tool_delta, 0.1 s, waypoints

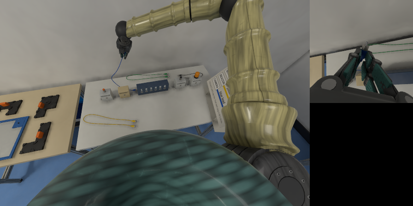R -215 483 726, -26 86 44, 91 37 -19, 12. Base. Head -14 57. Camera 798, 0 84 55, 100 0 0

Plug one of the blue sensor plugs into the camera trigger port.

R515488459508510474488 B500500500 E501499
